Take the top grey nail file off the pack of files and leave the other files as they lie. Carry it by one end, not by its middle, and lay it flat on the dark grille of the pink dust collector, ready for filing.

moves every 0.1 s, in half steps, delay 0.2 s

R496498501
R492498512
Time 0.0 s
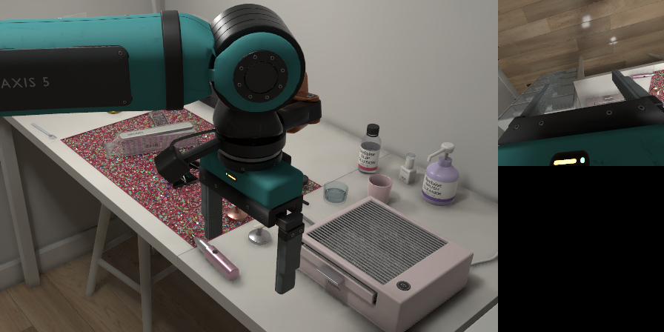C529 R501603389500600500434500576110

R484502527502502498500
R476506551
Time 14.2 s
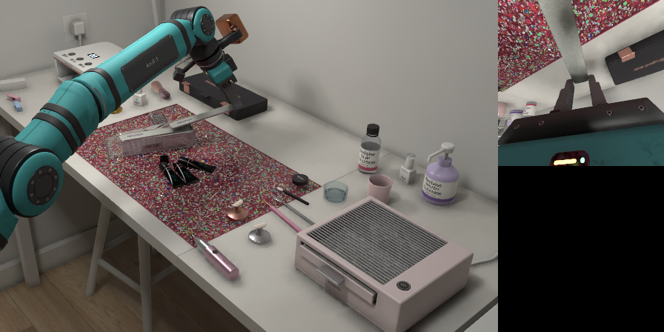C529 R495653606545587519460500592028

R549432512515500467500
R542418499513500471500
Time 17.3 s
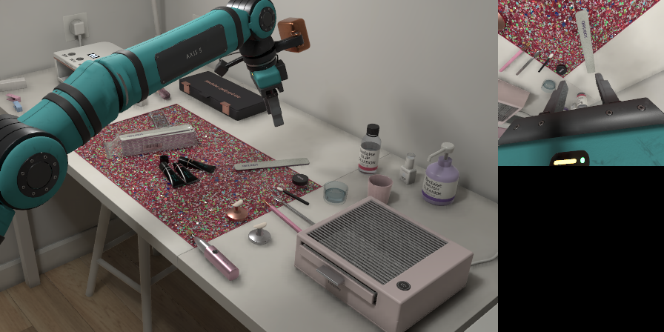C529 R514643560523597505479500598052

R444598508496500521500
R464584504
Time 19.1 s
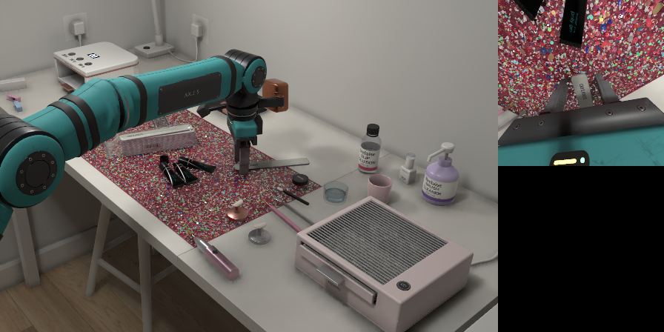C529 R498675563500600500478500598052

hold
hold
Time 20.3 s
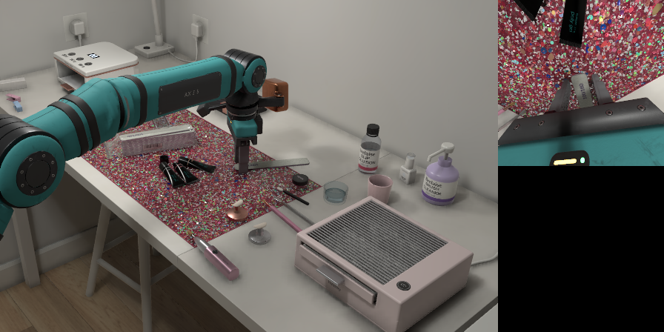C529 R498674563500600500478500598040

hold
R499498496502500500494
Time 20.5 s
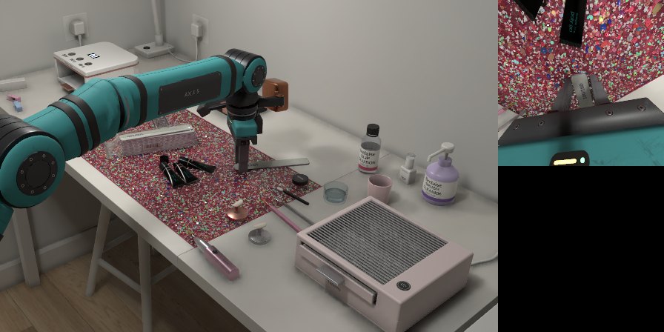C529 R498674563500600500478500598034

hold
hold
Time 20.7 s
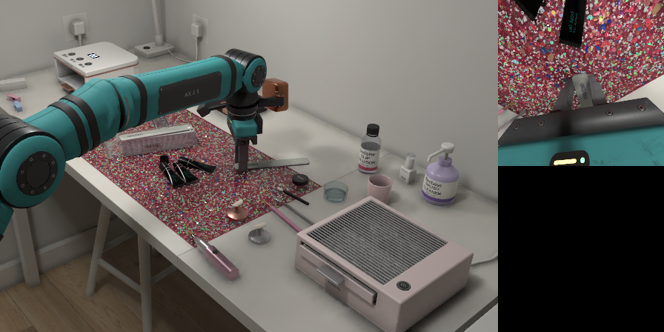C529 R498674563500600500478500598029

R500496498
R500490498
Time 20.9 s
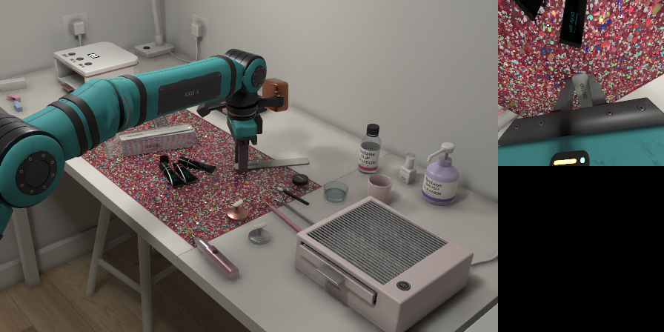C529 R498674563500600500478500598028

R500480498500500500500
R500460498
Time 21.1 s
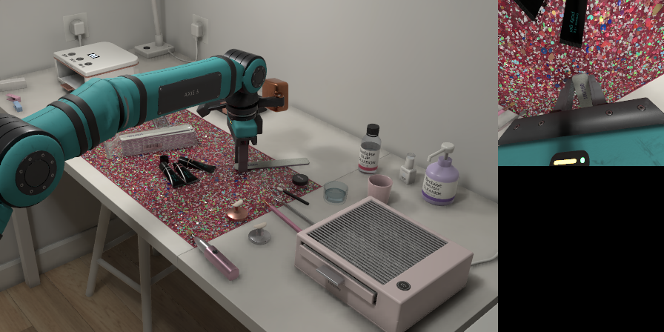C529 R498674563500600500478500598028

R500448498
R499458496
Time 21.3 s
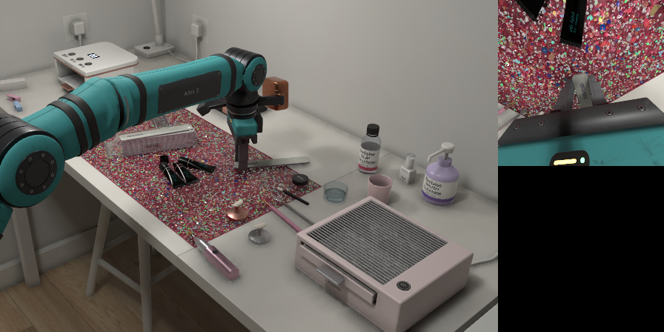C529 R498673563500600500478500598028

hold
hold
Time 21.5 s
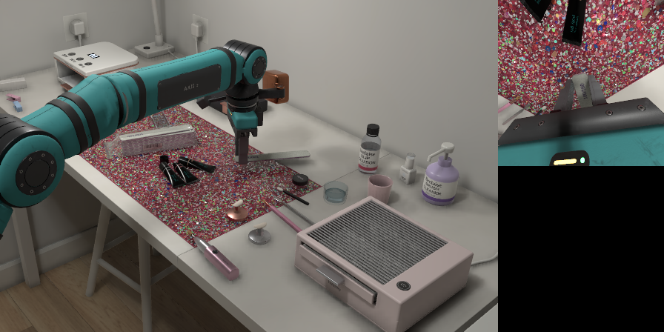C529 R498669563500600500478500598028

hold
R499474496
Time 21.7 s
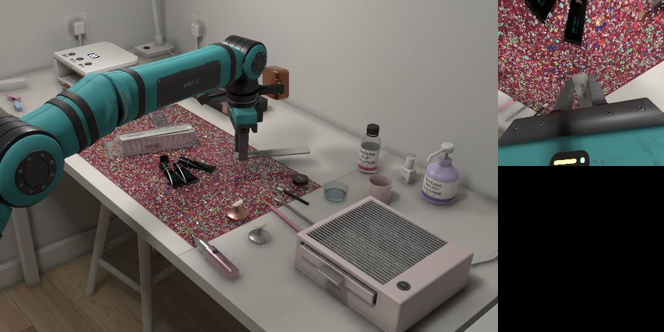C529 R498667563500600500478500598028

R502448489
R510418474500502500500
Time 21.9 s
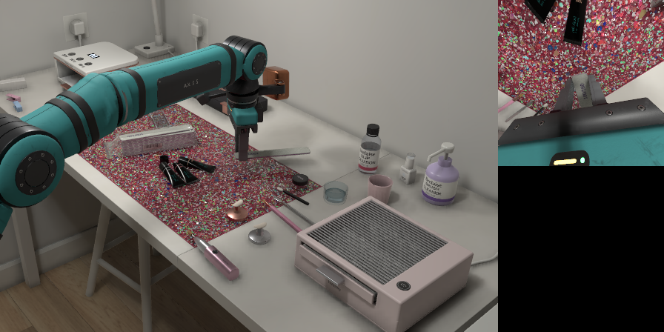C529 R498667563500600500478500598028

R520408454500504500500
R530414430500506500500
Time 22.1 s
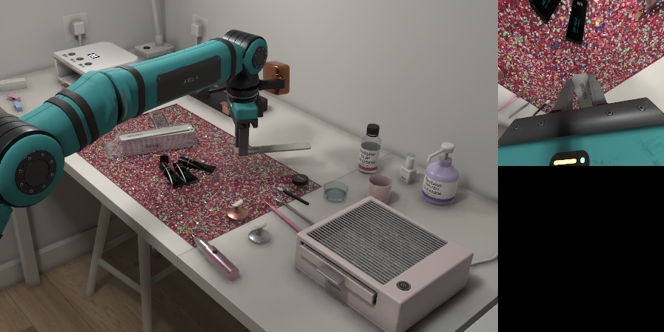C529 R498662562500600500478500598028

R539426410500508500500
R546444394500510500500
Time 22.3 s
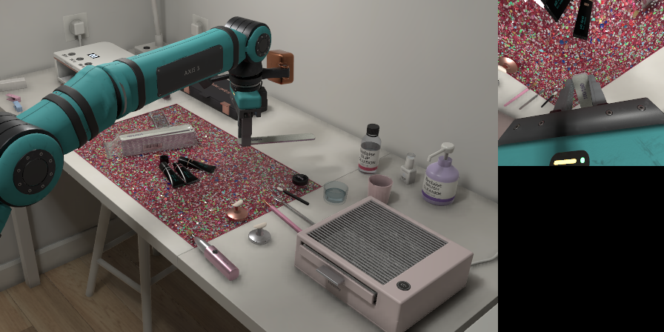C529 R500654558500600500480500598028

R549454388500512500500
R553468385500512500500
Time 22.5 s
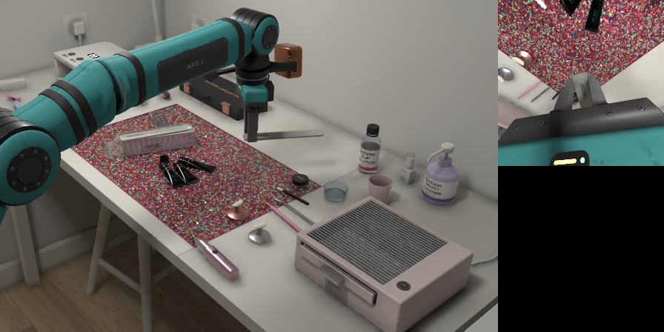C529 R504648550500600500482500598028

R553476385500512500500
R555482383500510500500
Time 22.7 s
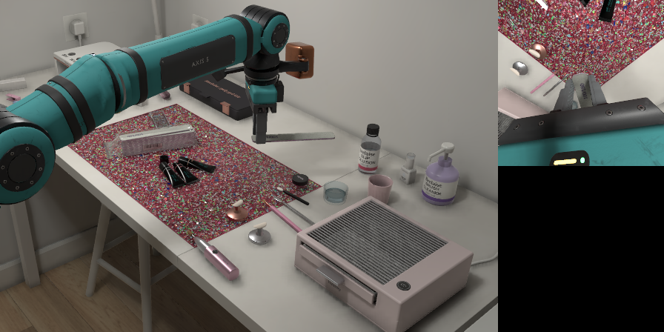C529 R508644540500600501486499599028

R552486381498510498500
R552490381498510498500
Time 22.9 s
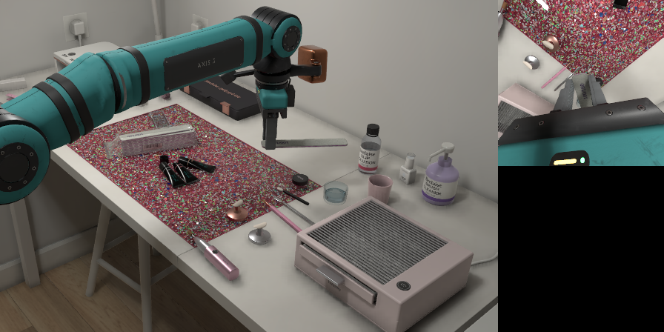C529 R513643530500600501490499599028

R553494383500512498500
R555500383500512500500
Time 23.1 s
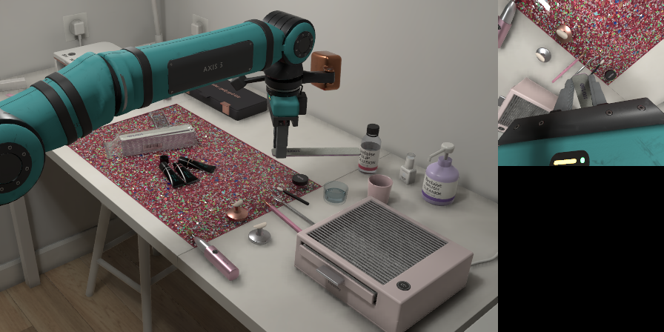C529 R518642520500600500493500600028

R555502383500512500500
R553508385500510500500
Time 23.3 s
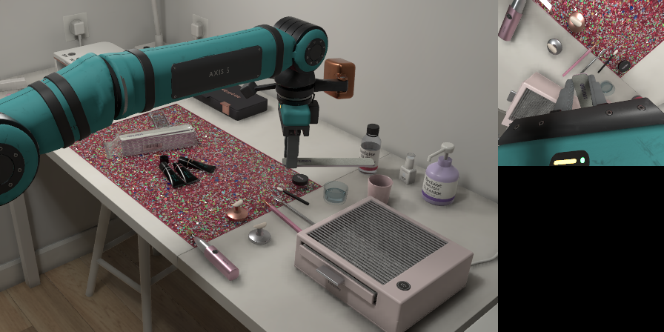C529 R523642510500600500496500600028

R551512385500510500500
R550516390498510498500
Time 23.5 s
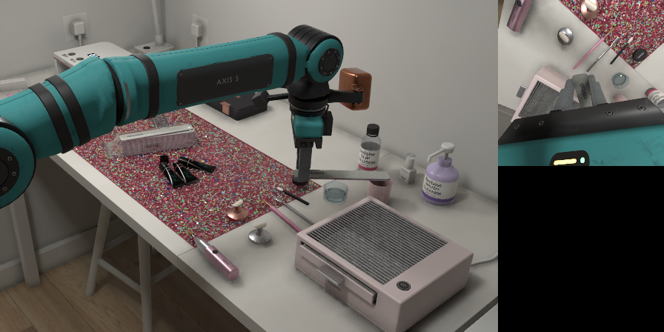C529 R527642502500600501499499600028

R545522397498508498500
R538530416498506498500
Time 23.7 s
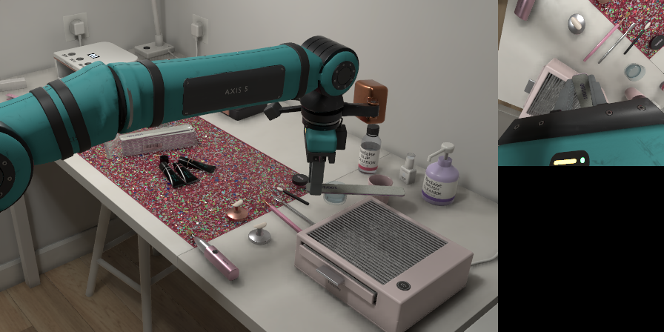C529 R533643489499600501503499600028

R527536434500502500500
R517536458
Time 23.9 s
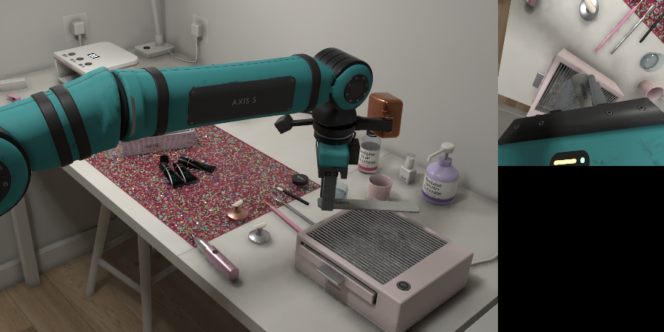C529 R537646480500600500505500600028

R508532478
R503520491
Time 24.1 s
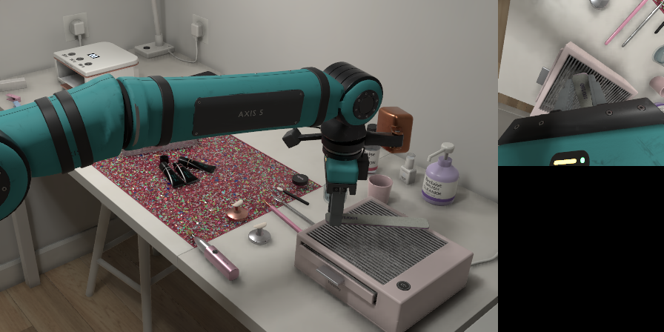C529 R540649475500600500506500600028

hold
hold
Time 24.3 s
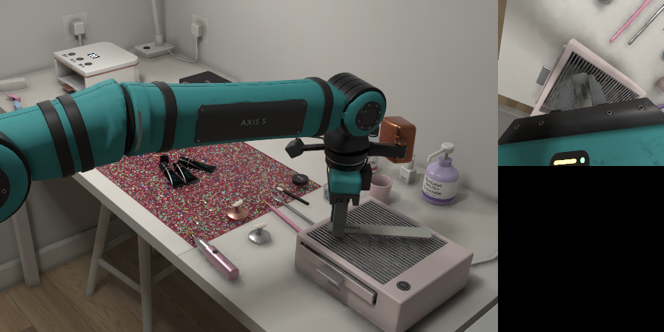C529 R541652473500600501506500600028

hold
hold
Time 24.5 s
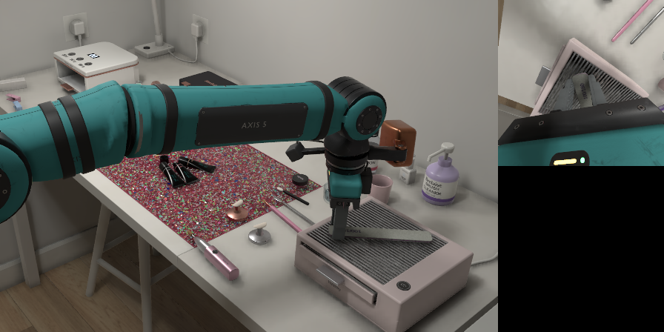C529 R541653473500600500506500600028

hold
R494498503
hold
R494496503
hold
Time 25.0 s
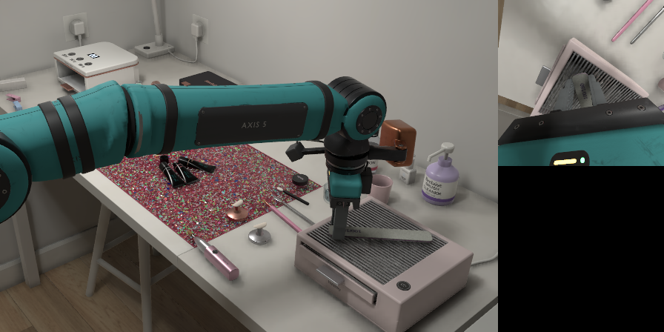C529 R541653473500600500506500600028

hold
hold
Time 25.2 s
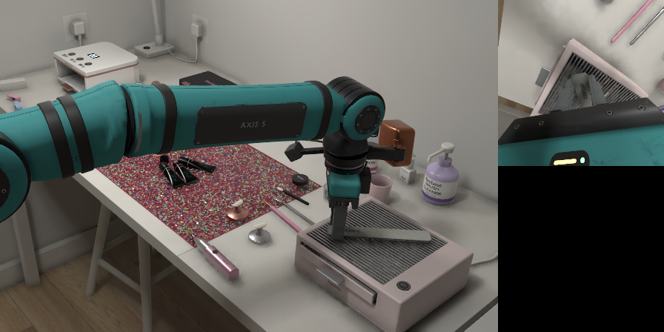C529 R540653473500600500506500600028

hold
R496500499
R495504497
R495508497
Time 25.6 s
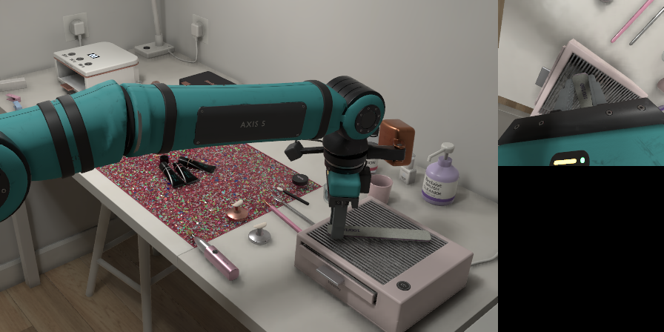C529 R540653473500600500506500600028

R495510497
R498512498
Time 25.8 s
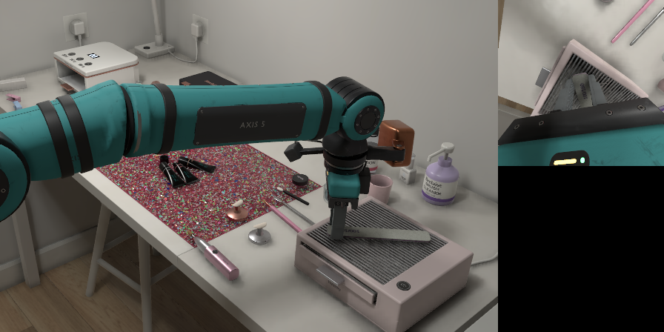C529 R540654473500600500506500600028

R498512500
R498496500
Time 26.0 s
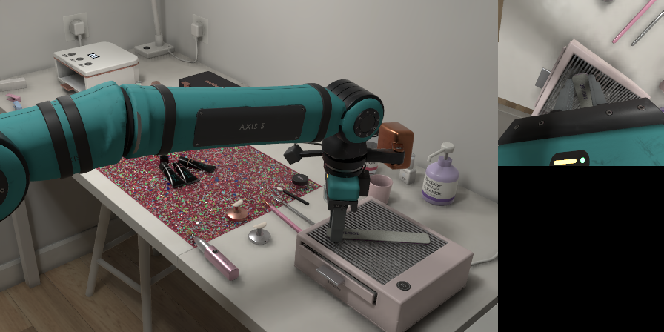C529 R540655473500600500506500600028

hold
hold
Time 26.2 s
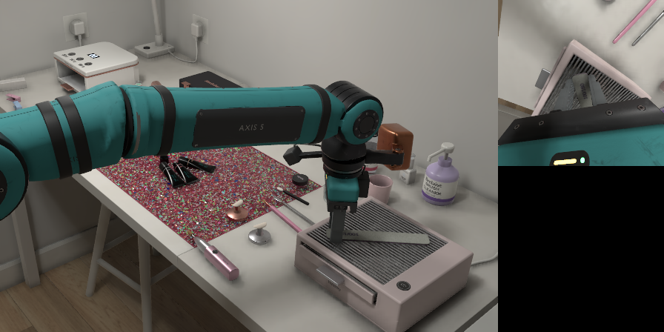C529 R540655473500600501506499600028

hold
hold
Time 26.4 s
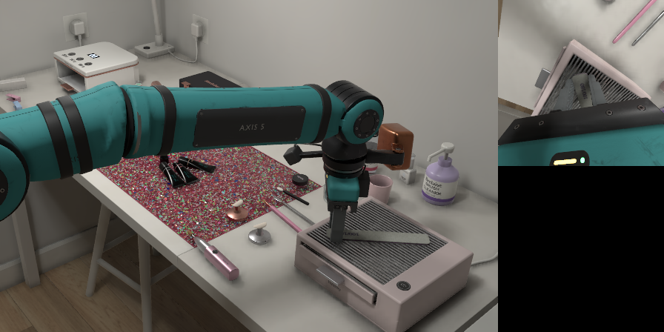C529 R540655473500600500506500600028

hold
R498496500500500500514
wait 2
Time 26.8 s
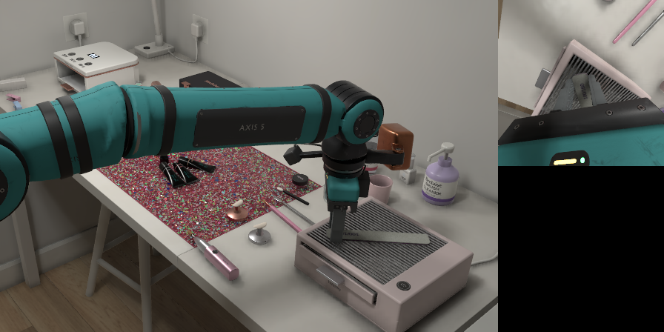C529 R540655473500600500506500600029

hold
R498492498500500500508
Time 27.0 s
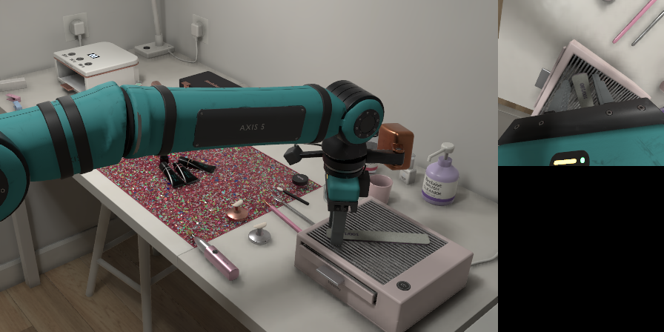C529 R540655473500600500506500600042

R498480498
R496460499500500500510
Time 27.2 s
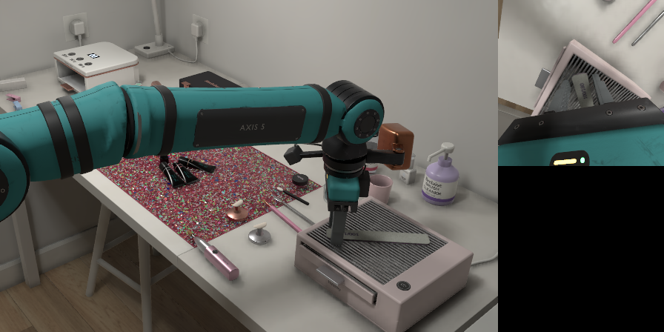C529 R540655473500600500506500600042

R490432500
R484408501
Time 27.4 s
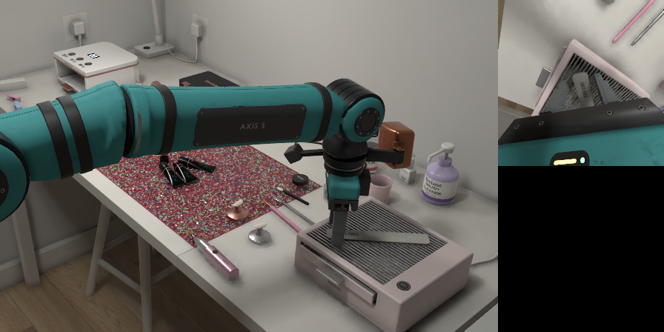C529 R540653473500600500506500600059

R476392502
R474392503
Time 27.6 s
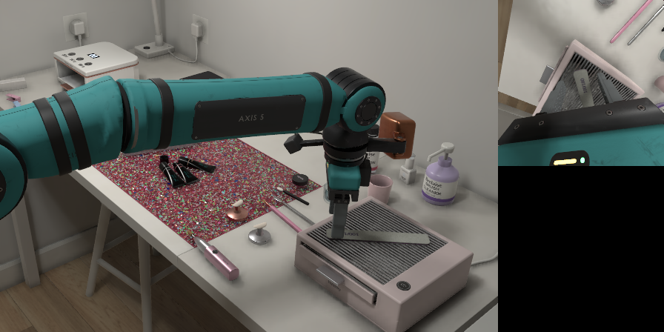C529 R539647473500600500506500600060

R476410502
R482436501
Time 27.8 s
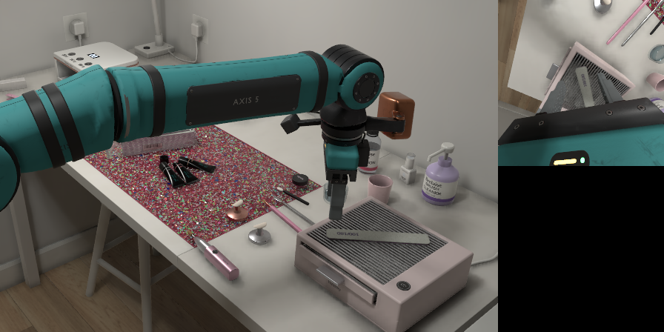C529 R537638473500600501506499600060

R490466500
R494484501
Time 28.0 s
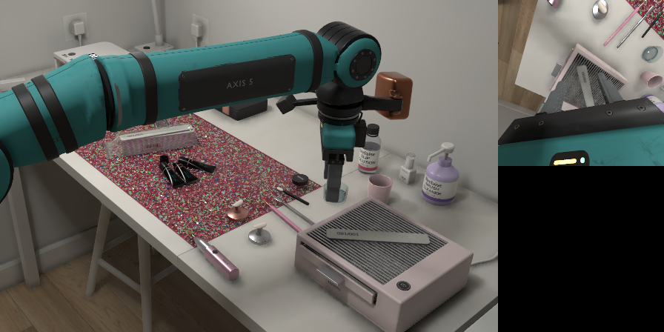C529 R536630473500600500506500600060

hold
hold
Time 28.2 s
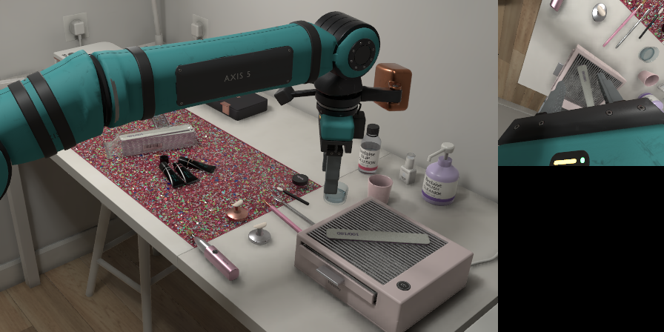C529 R535628473500600500506500600060

hold
hold
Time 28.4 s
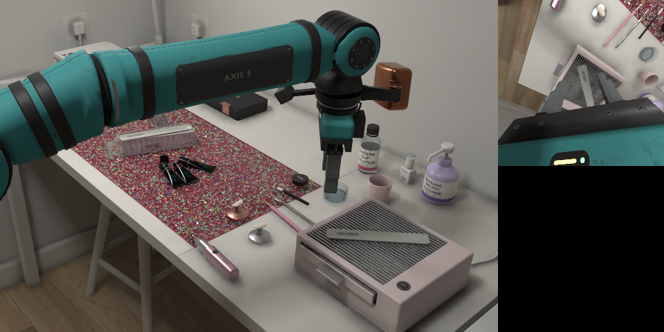C529 R535627473500600500506500600060

hold
hold
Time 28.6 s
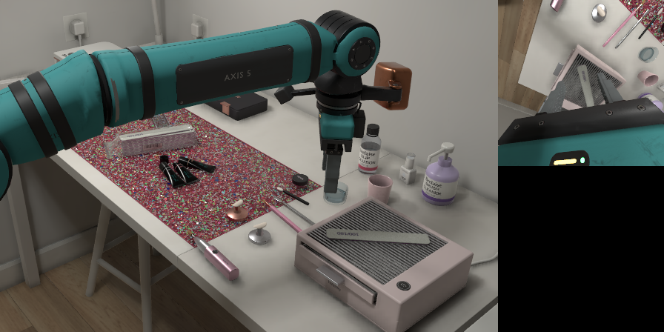C529 R535627473500600500506500600060

hold
hold
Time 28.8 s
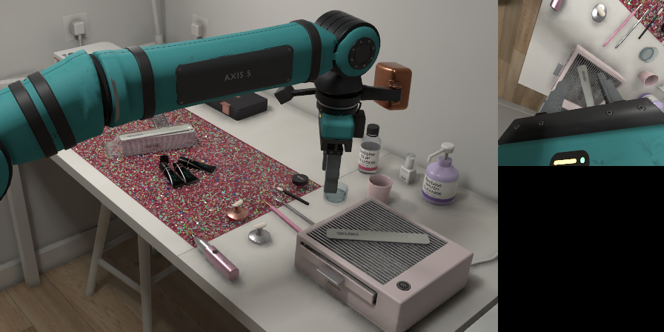C529 R535627473500600500506500600060

hold
hold
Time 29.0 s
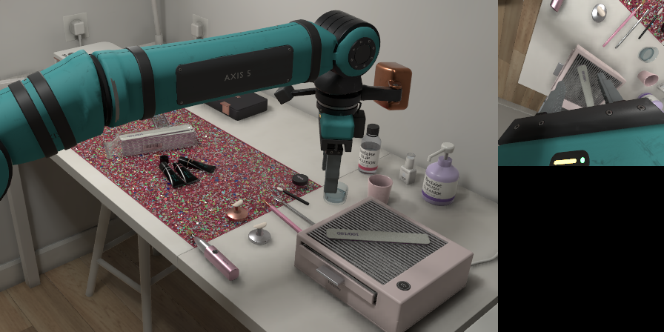C529 R535627473500600500506500600060

done
